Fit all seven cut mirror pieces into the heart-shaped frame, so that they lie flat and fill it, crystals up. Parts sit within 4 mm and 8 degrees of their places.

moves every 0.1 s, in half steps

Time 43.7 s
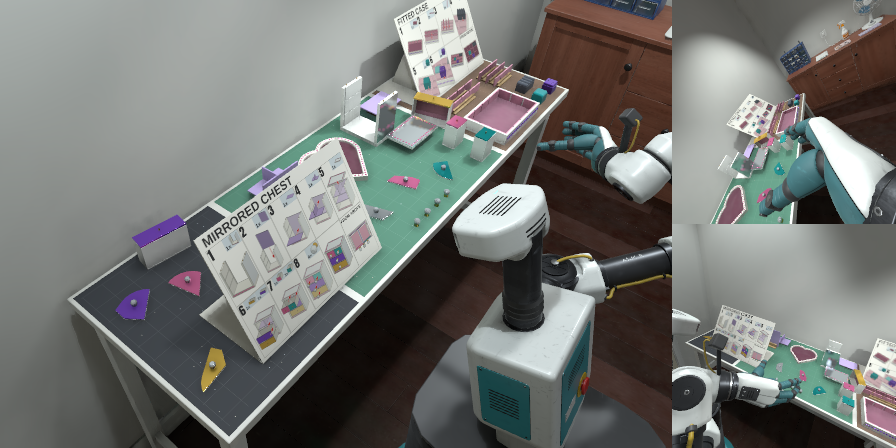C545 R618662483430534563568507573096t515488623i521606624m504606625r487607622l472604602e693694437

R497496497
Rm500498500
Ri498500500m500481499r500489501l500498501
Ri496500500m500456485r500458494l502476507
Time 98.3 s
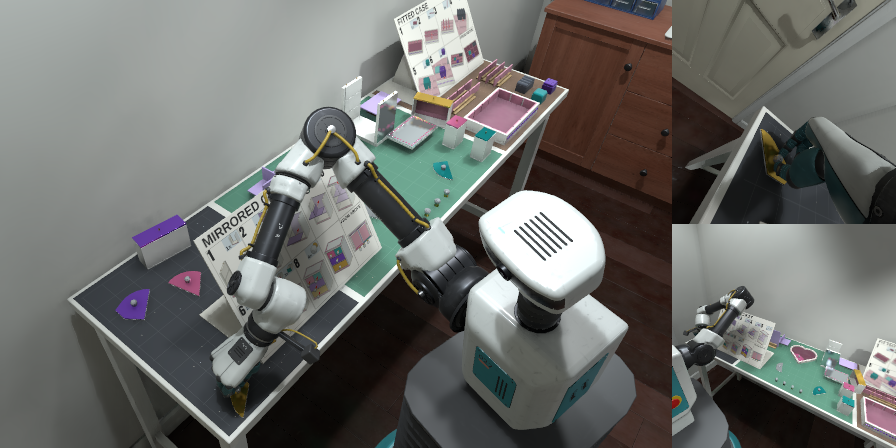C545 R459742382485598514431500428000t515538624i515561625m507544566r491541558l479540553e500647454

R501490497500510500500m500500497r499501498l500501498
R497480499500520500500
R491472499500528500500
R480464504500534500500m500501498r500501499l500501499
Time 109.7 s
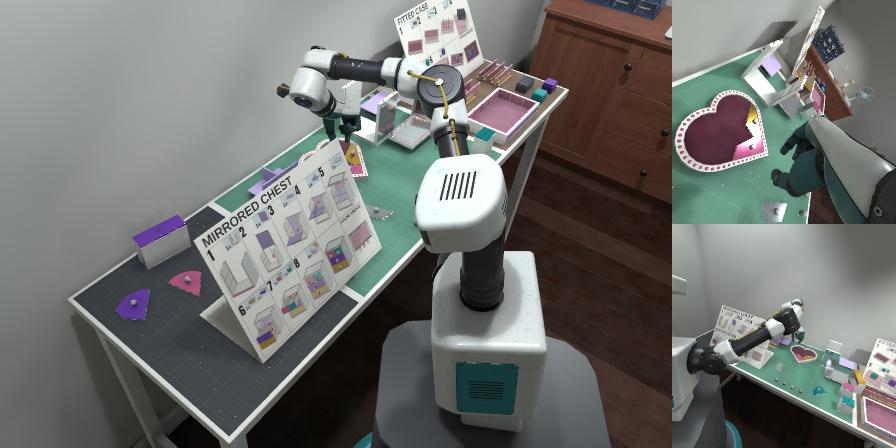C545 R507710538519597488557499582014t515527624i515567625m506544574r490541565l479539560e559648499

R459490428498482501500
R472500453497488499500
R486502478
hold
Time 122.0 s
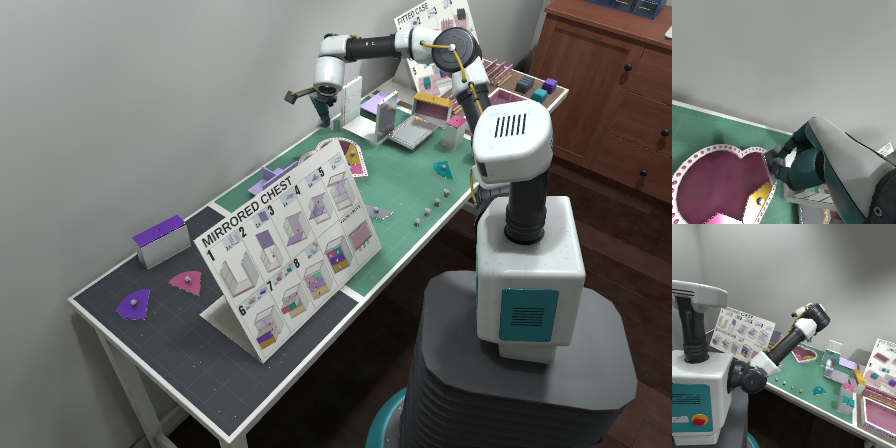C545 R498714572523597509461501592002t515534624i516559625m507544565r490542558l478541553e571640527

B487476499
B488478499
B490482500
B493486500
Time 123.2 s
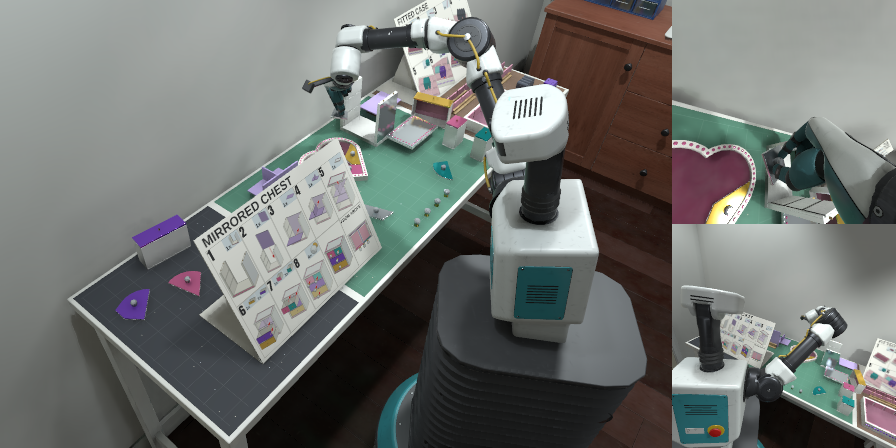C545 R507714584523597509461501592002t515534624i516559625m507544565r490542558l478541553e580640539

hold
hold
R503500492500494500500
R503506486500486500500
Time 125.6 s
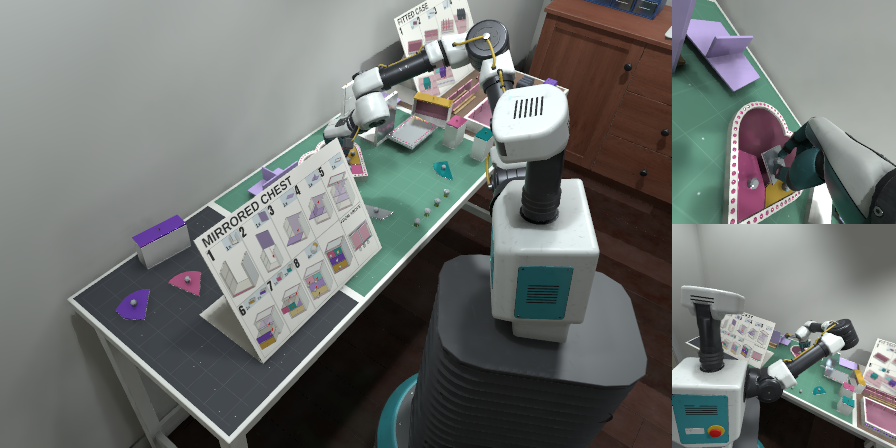C545 R507735559512597521412500548002t515534624i516559625m507544565r490542558l478541553e591646546

R503512501500512500500t503507498i501495499m500500501
R502510499
R504508498
R503508497
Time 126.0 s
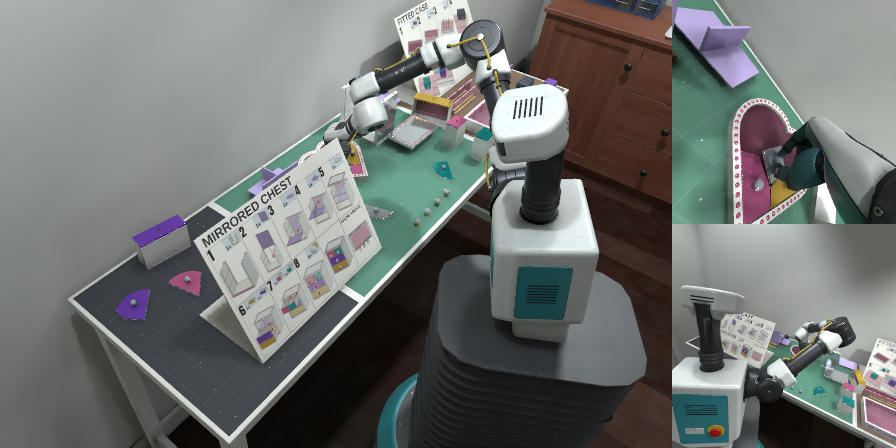C545 R508738559513597520414500552002t517535624i516560626m507544566r490542558l478541553e588645545

R503506497t500506498i501493498
R503502497500502500500
R505498496
R505498496
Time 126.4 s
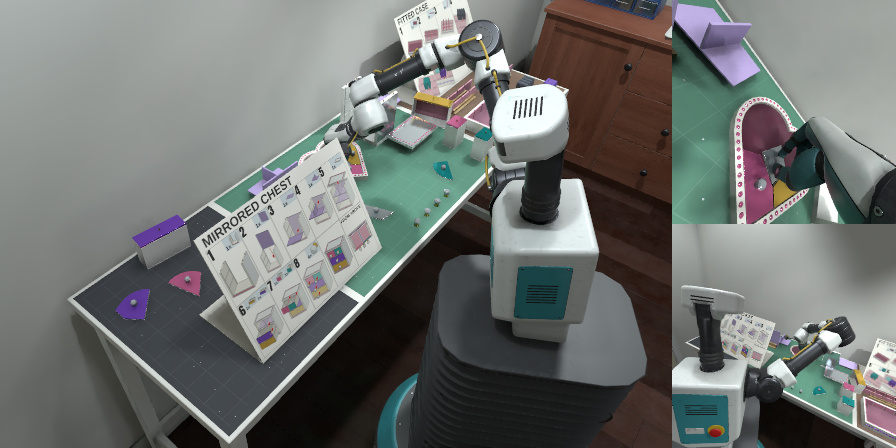C545 R508739559513597520415500552002t516535624i516560626m507544566r490542558l478541553e588645545

hold
hold
R505496496500492500500
R507496495500484500500i501492497
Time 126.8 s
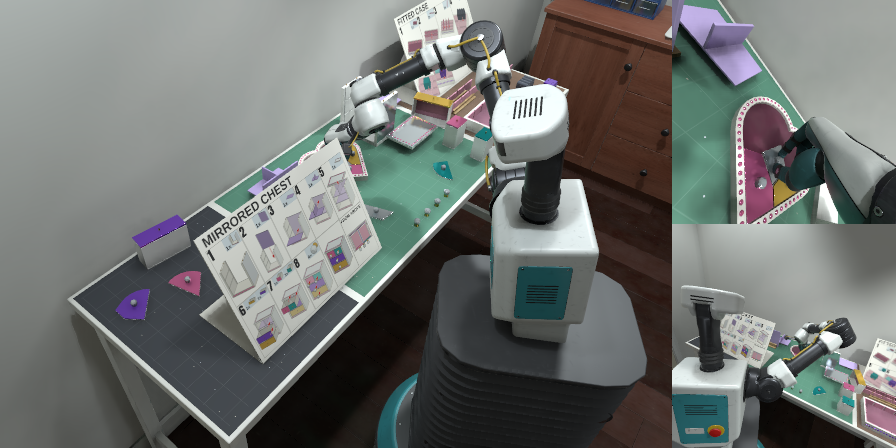C545 R508739559512597521413500549002t516535624i516560626m507544566r490542558l478541553e589646546

Rt501508498i501490497m500500499r500500499
R504496498503494501500t500506498i500493498
hold
R500496496500500500500
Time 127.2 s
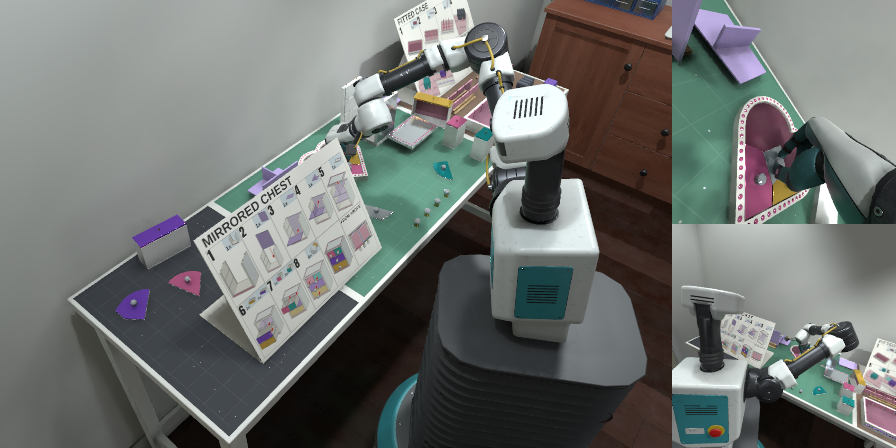C545 R509739559511597522411500545002t516535624i516559626m507544565r490542558l478541553e592648548

R501496497r500500501
hold
hold
Rt500503499i500497499
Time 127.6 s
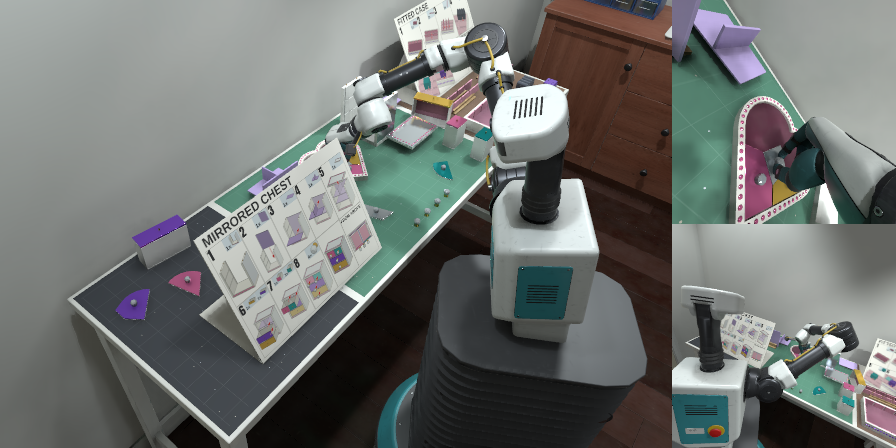C545 R509739559511597521411500546002t515535624i516559626m507544565r490542558l478541553e592648548

R501494497t499500500i500500501r500500499
R501492497t500498500i500502500
R502490499t500496500i499504500
R499476503500502500500t500492500i499508499m500500502r500500502l500500502
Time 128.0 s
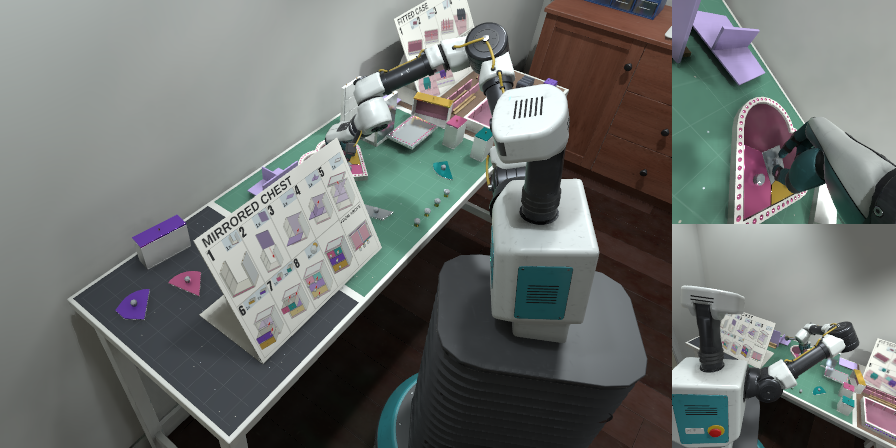C545 R509738559511597521411500546005t515533624i515561626m507544565r490542558l478541553e592648548

R493458509500506500500t500494500i499507499m500501504r500499504l501498503
R484436524502514499500i500504499m500500504l501498503
R478426540502522499500m499500504r500500503l501499503
R472424551502530499500i500499500r500500503
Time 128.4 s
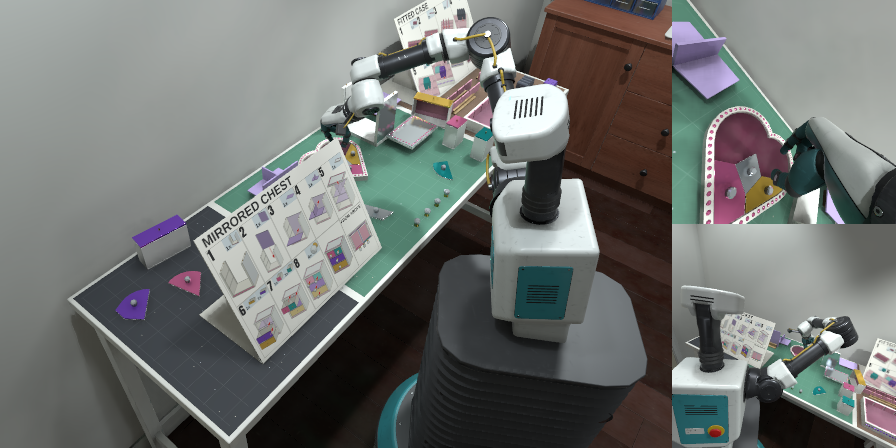C545 R505726565514597520417500556014t515527624i515568625m506544570r490541562l479539557e591643545

R470428558502534499500m500500502r500500502l500500502
R475442554502538499500m500500502r500500502l500500502
R481456543502538499500m500500502r500500502
R492474527502532499500m500500502
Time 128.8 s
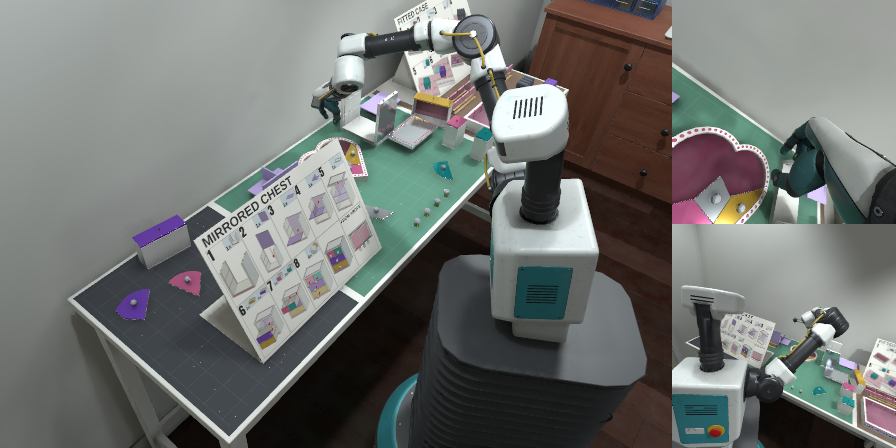C545 R501716575519597517432500574014t515527624i515567625m506544572r490541565l479539559e582638538

R499488513501524502500m500500502r500499501l500500501
R502496504501512502500m500500502r500499501
hold
hold
hold
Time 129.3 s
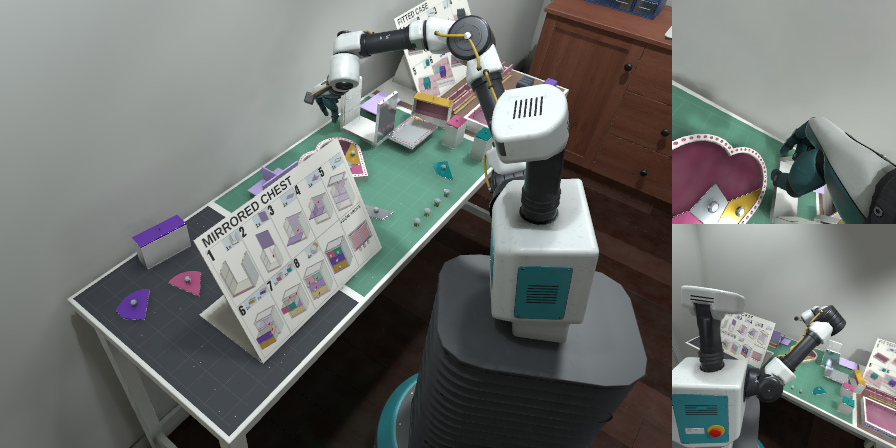C545 R500715577520597515441500580014t515527624i515567625m506544574r490540566l478539560e579638537

B502503500
B505509500
B509516500
B513522500
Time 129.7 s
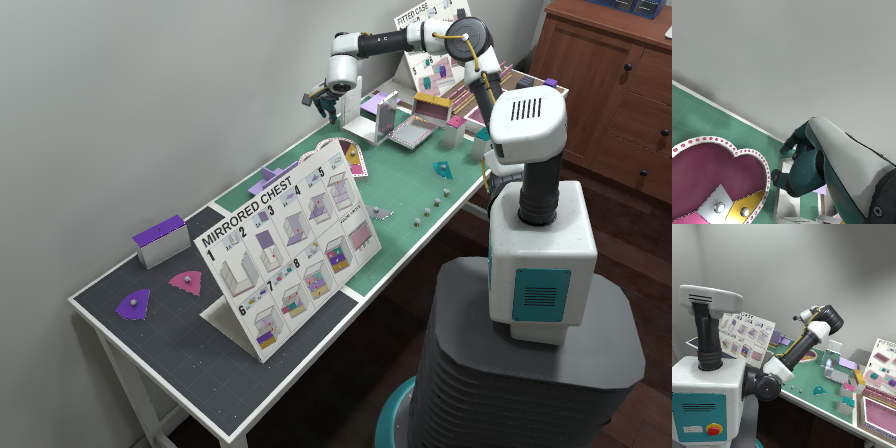C545 R498715574520597515440500580014t515527624i515567625m506544574r490540566l478539560e576638533

R500494494 B516529500
B519534500
B522540500
B525544501
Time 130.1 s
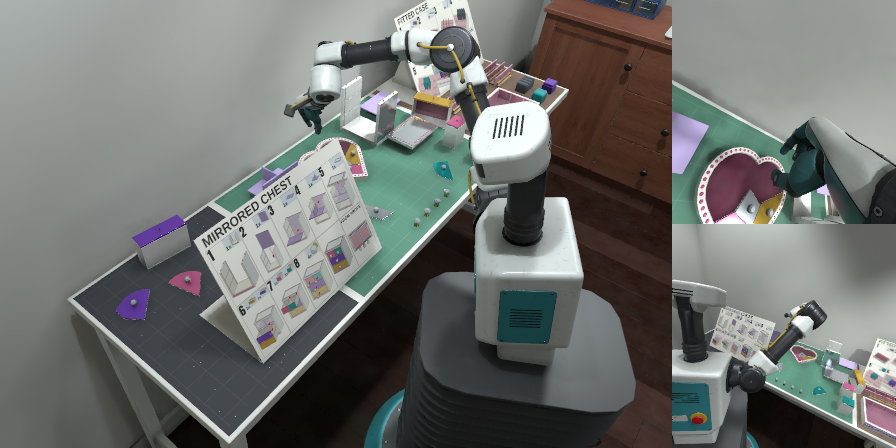C545 R487715560520597515440500580014t515527624i515567625m506544574r490540566l478539560e565638520

B528548501
B530552500
B531556500
B533559500
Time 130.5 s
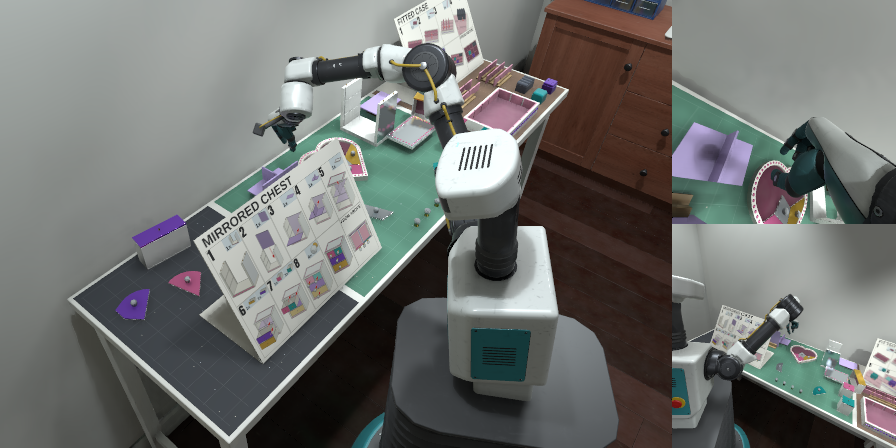C545 R471715540521597515440500580014t515527624i515567625m506544574r490540566l478539560e549638499

B534560500
B535561501
B535562501
B535562500
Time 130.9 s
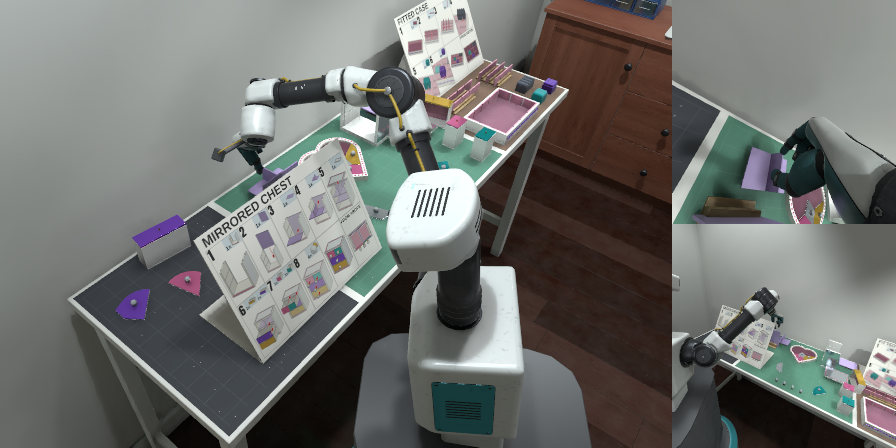C545 R451715515520597516440500580014t515527624i515567625m506544574r490540566l478539560e530638475

B534561500
B533559501
B532556501
B530553500
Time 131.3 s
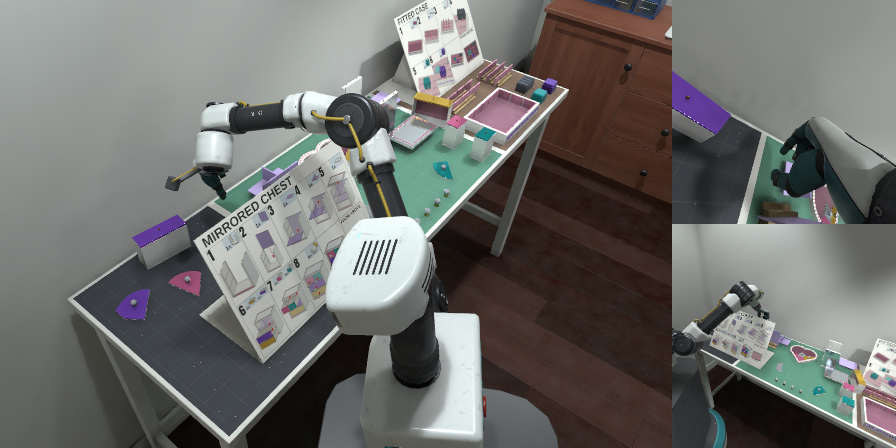C545 R432715491520597516440500580014t515527624i515567625m506544574r490540566l478539560e511638452

B528550500
B526546500
B524541500
B521536500
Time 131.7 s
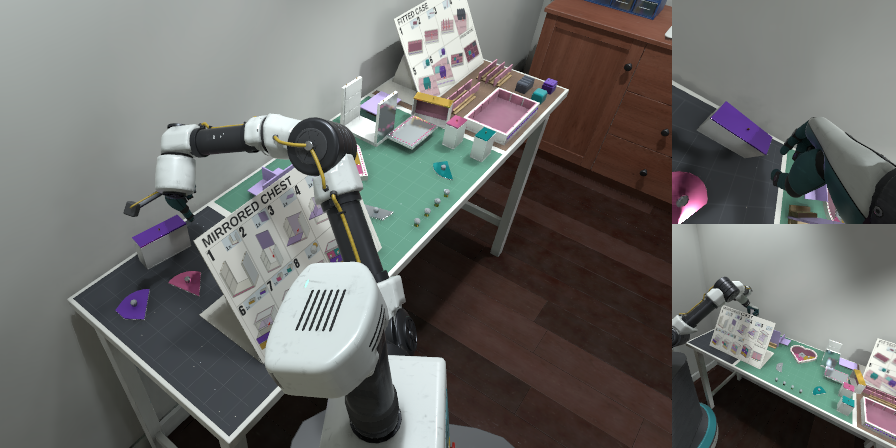C545 R419715475520597516440500580014t515527624i515567625m506544574r490540566l478539560e497638433

B517530500
B514525500
B510518500
B506511500
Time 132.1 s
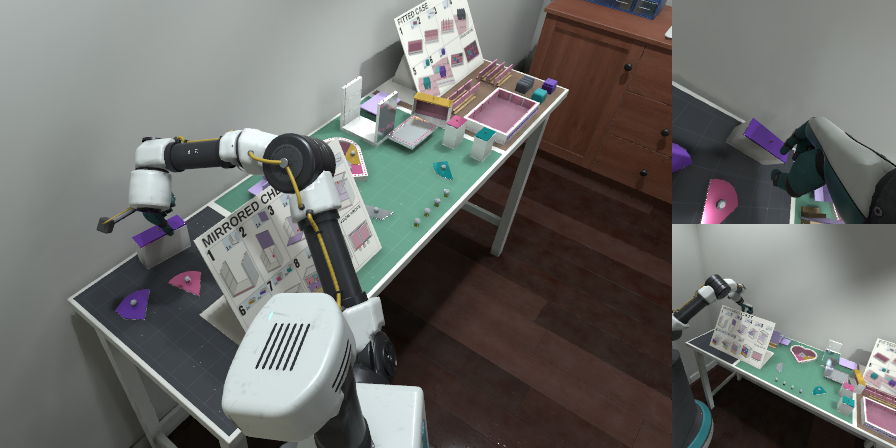C545 R410715463520597516440500580014t515527624i515567625m506544574r490540566l478539560e489638423

B503505501
hold
hold
hold
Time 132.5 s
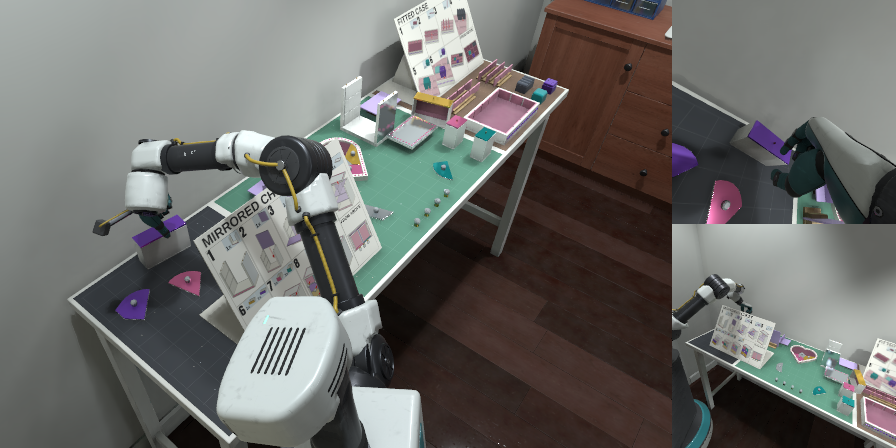C545 R409715462520597515440500580014t515527624i515567625m506544574r490540566l478539560e488638422

hold
hold
hold
hold
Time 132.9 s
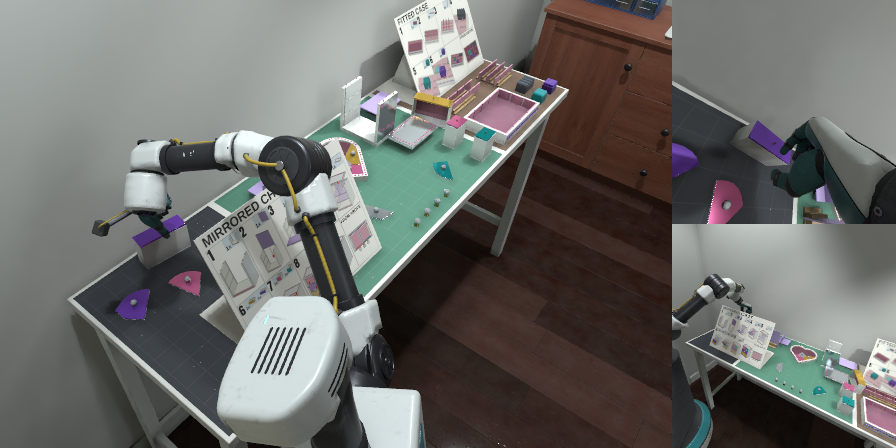C545 R409715461520597516440500580014t515527624i515567625m506544574r490540566l478539560e488638422

R516498491500506500500
R528502484500514500500
R531512476501522502500
R527526471501528502500
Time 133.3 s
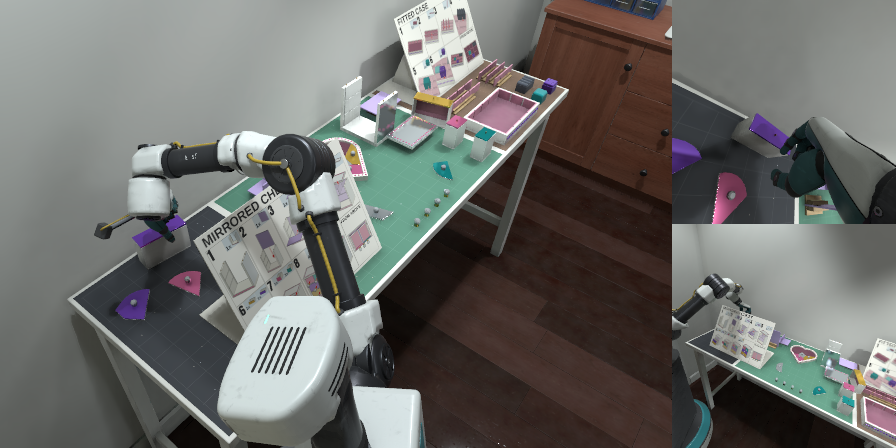C545 R413716459521597514447499585014t515527624i515567625m506544574r490540566l478539560e489637422

R524544468498532501500
R520556465498534501500
R525562466500532500500
R528558469500528500500
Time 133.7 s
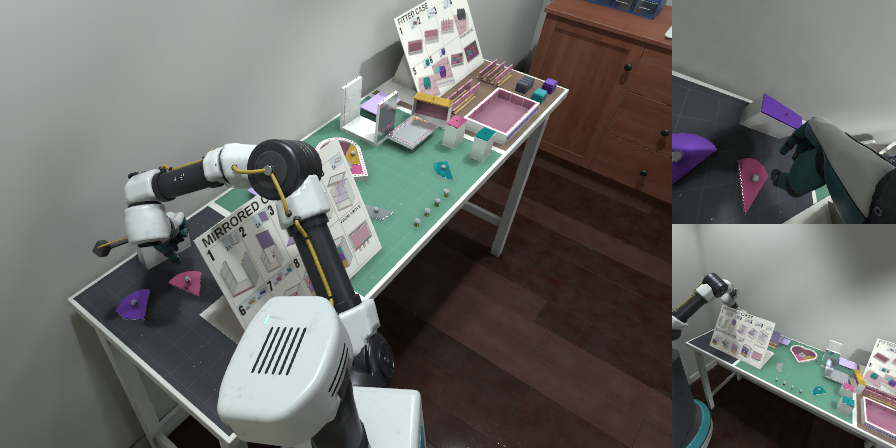C545 R417728452523597508468500595014t515527624i515567625m506544574r490540566l478539560e483638419

R523542477500520500500
R516528487500514500500
R509514492
hold
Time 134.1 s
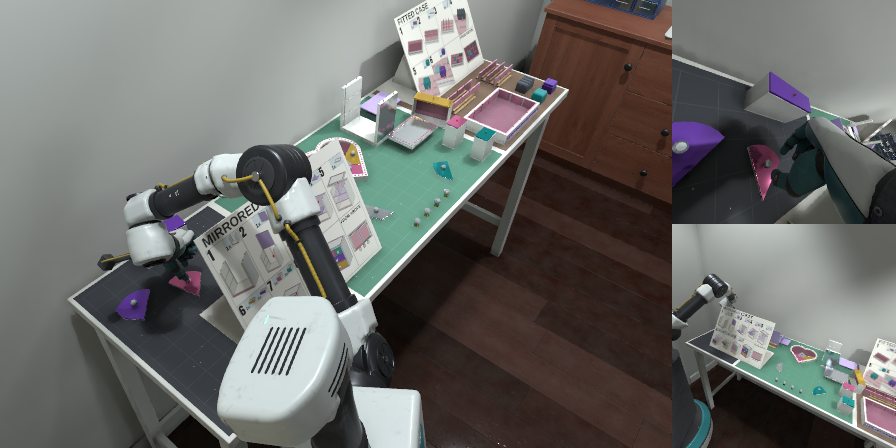C545 R421735449523597506478500598014t515527624i515567625m506544574r490540566l478539560e479640419

hold
hold
R503506497t500502500i500498500
R502516495498500501500t501506499i501494499m500500499r500500498l501500499
R503524497t500502500i500498500m500500501r499500500l501500500
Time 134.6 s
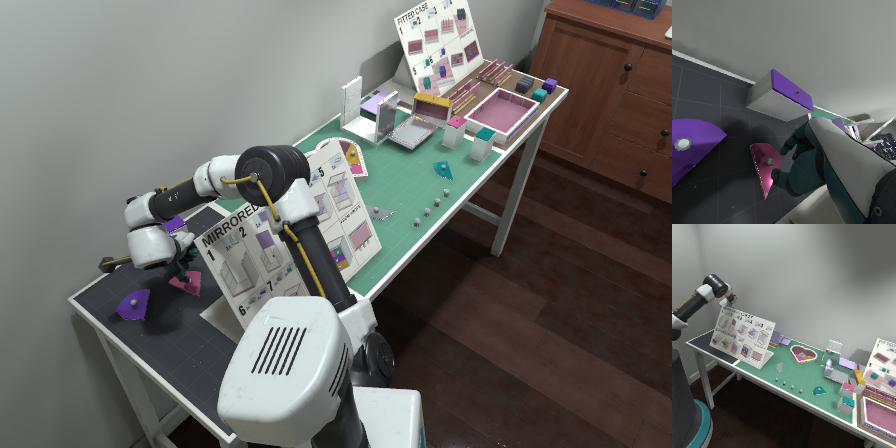C545 R421736449524597506478500598013t515527624i515566625m506544574r490540566l478539560e478640419

R501524497t500506499i501494499m500500499r500500499l500500499
R501518497t499500500i500499500m500500501r500500501l500500501
R501510497t500505499i500494499m500500498r500500499l500500499
Rt500497501i499503501m500500501r500500501l500500501
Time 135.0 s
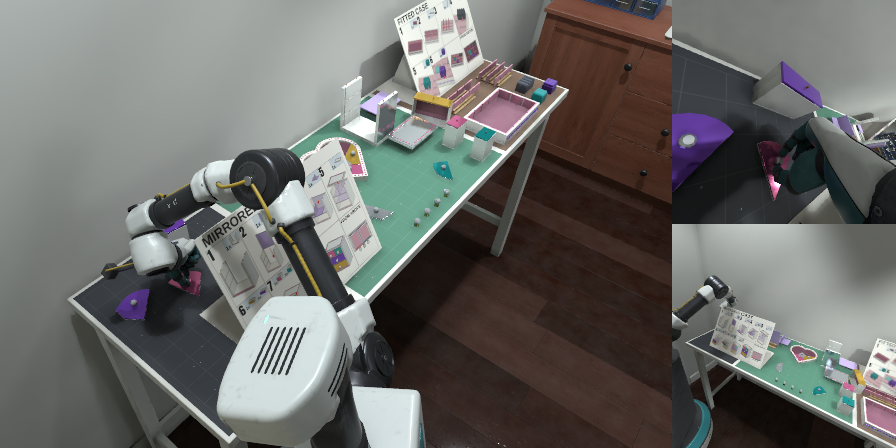C545 R421741449524597505478501598006t515532623i516561625m506544574r490540566l479539559e476642419

R502498499
hold
hold
hold
R502498495t500505500i501495500
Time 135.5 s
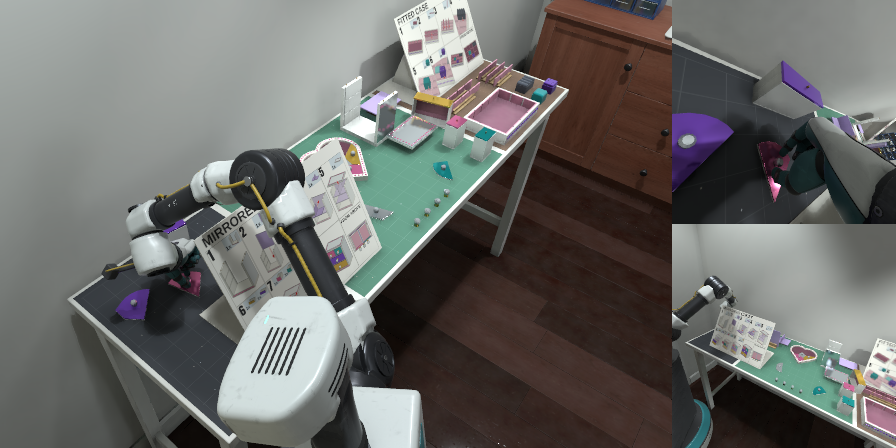C545 R421742449523597505478500598009t515529624i515564625m506544574r490540566l478539560e476642419

hold
R504498494t500505500i501494500
R502498495t500505500i501494500
Rt500502499i500496499
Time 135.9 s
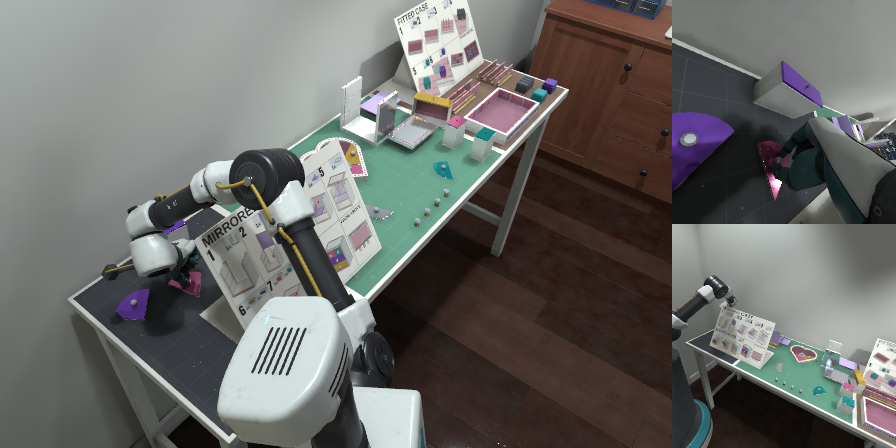C545 R421741448523597505478500598003t515534625i516560627m506544574r490540566l478539560e476642419

Rt500506498i501492497m500500498r500500498l501500498
Rt501511496i502487495m500500497r500500497
Rt501513496i502487495l501501497
Rt501514495i502487495m500500497r500500497l501500497
Rm500500497r500500497l501500497
Rt501509497i502491497m500500497r500500497l500500498
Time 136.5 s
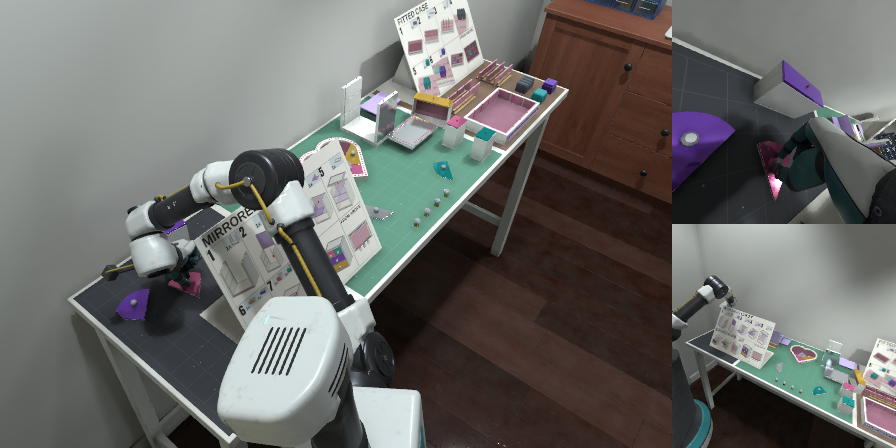C545 R421742448523597505478500598001t515535624i516558625m507544570r490540562l479539556e476642419

Rt501510497i502490497m500500497r500500497l500500498
Rt500506498i501494498m500500497r500500497l500500498
Rt500508498i501492498m500500497l500501498
R502494499t500510497i501490497m500500497r500501498l500501498
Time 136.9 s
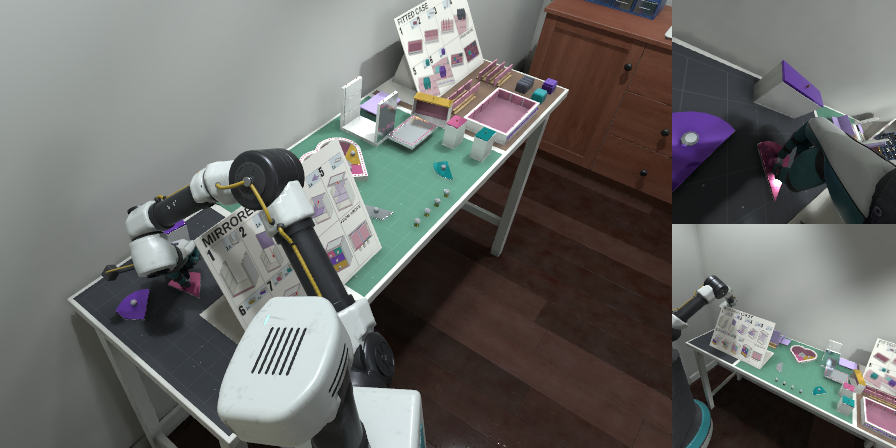C545 R421742448523597505478500598002t515534624i516558625m507544567r490540559l479539554e476642419

R503476501500502500500t501512496i502489496m500500497
R503454503500504500500t501510497i502490497r500501499l500501498
R504428514500506500500t501506498i501495498m500501498r500501499l500501499
R507412527500510500500m500501500r499502500l500501500
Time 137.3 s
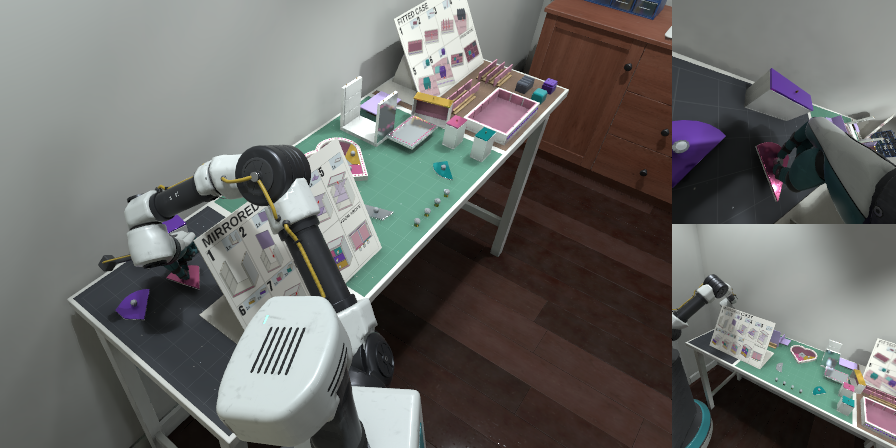C545 R421734450524597504480500598002t515534624i516558626m507544564r490541557l478541551e480640419

R511406547500512500500t501506499m500500501
R516410565500514500500
R524426583502514499500
R529442594502514499500
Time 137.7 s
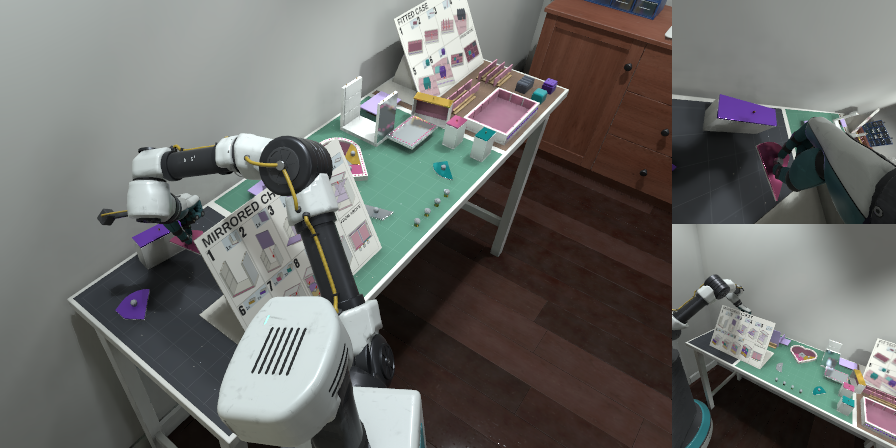C545 R424717463524597502490500599003t515534624i516559625m507544565r490542558l478541552e489639423

R535462603501514497500i501493498m500500501l501499501
R538478605502514499500t502508498i501492498l501500500
R544494605502514499500t502510497i501490497m500500499r500500499
R547506602502512499500t502511496i502489496l500501499
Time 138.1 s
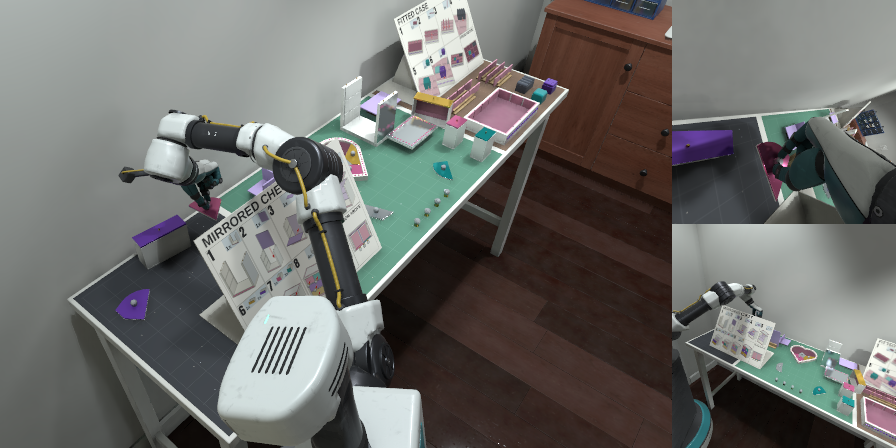C545 R431712484524597499500501600002t515535624i516558626m507544565r490542558l479541552e493646430

R553516599502512499500t502512496i502488496m500501498
R553520595502512499500t502513495i502487495r500501499l500500499
R549520579503510501500
R539516555503506501500t502513496
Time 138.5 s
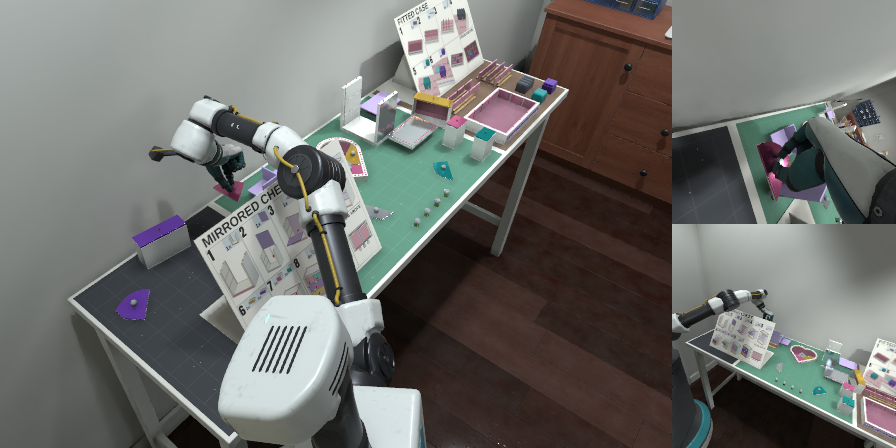C545 R442717504525597497508501600002t515535624i516558625m507545563r490543556l478542551e494655435

R522508527r500500499
R509500507t501509497i501492497
Rt501506499i501495499
Rm500499501r500500501l500500501
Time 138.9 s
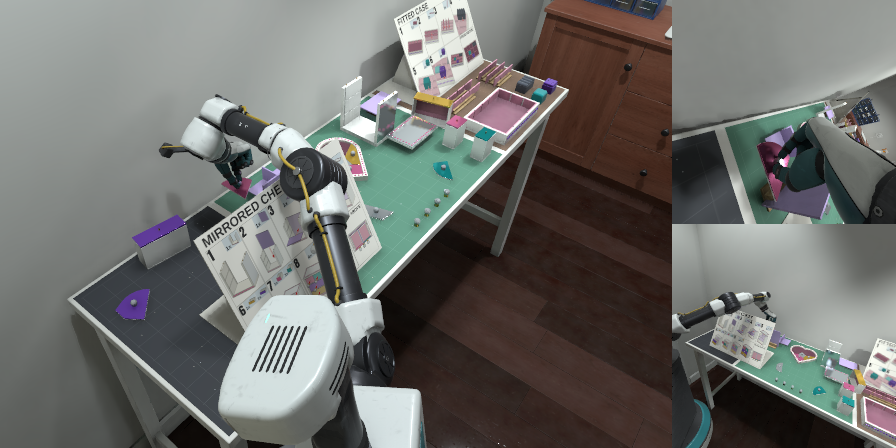C545 R444718508524597498509500600003t515534624i516558625m507545563r490543556l478542551e494657436

hold
Rm500499502r500499502l501499502
hold
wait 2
B499499500
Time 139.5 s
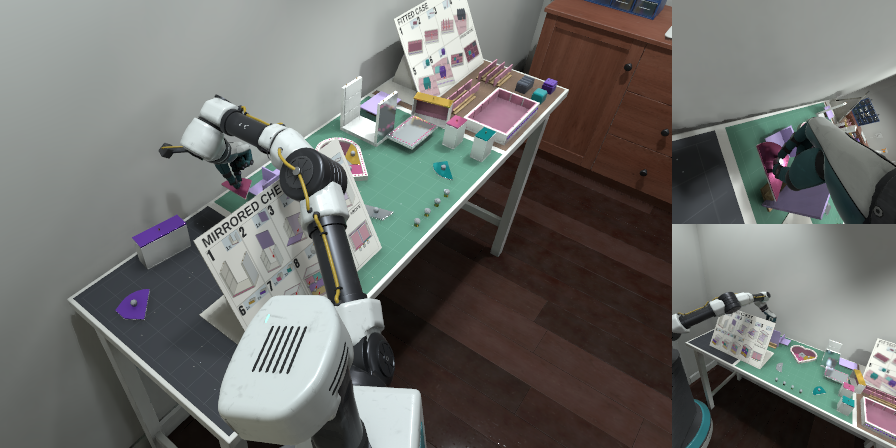C545 R444719508524597498509500600002t515534625i516559626m507544565r490542558l479541553e494657436

B497495500
R505496496 B494490500
B491485500
B488480500
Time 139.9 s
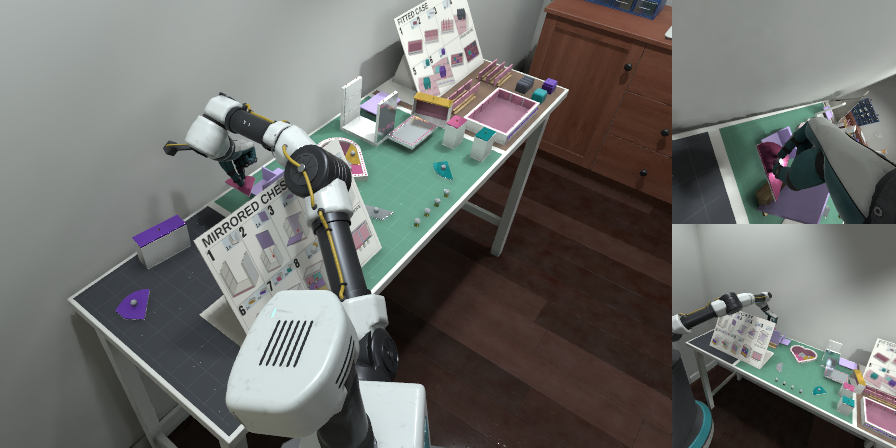C545 R447718511524597498509500600002t515534625i516559626m507544565r490542558l479541553e498657440

B485476500
B482472500
B480469500
B479466500
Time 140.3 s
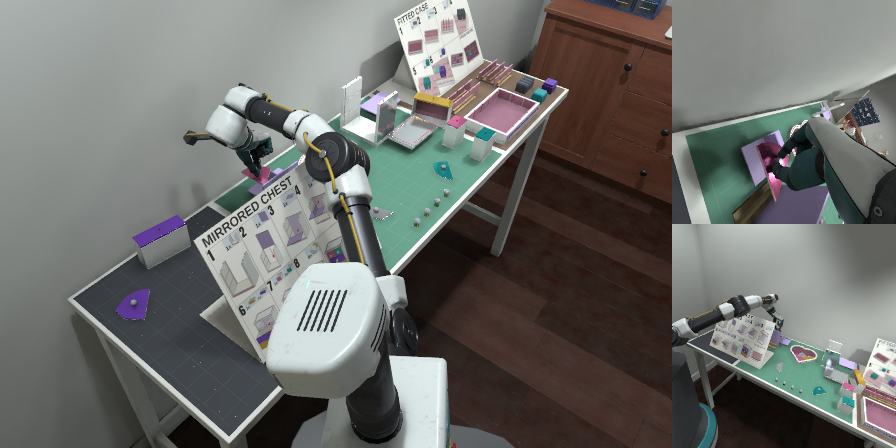C545 R455719520524597498509500600002t515534625i516559626m507544565r490542558l479541553e507657451

B477464500
B476462500
B476462500
B476462500
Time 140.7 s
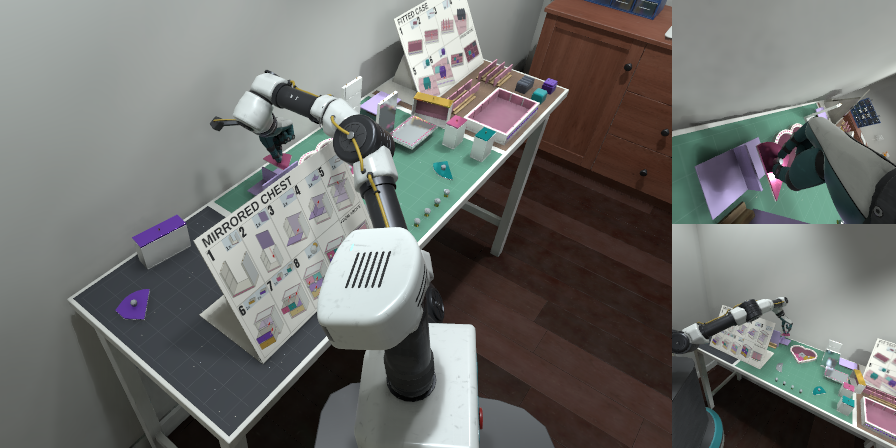C545 R469719537524597498509500600002t515534625i516559626m507544565r490542558l479541553e519657465

B477463500
B478464499
B479467499
B480469500
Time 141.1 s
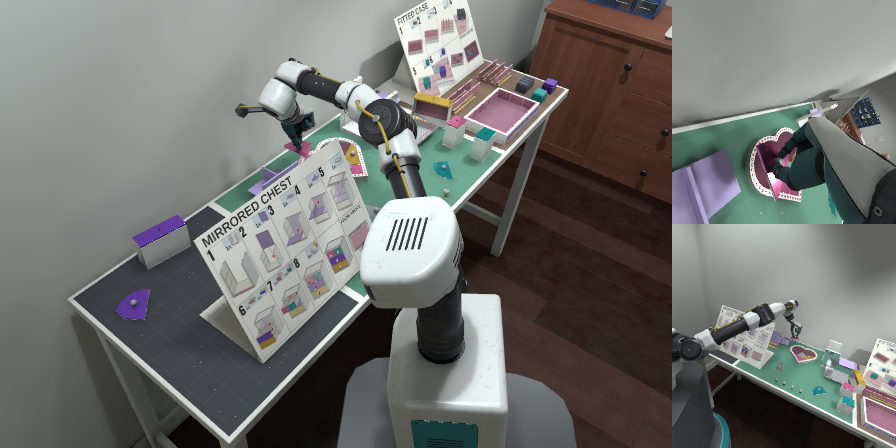C545 R481719551524597498509500600002t515534625i516559626m507544565r490542558l479541553e531657479

B483473500
B486477500
B489482500
B491486500
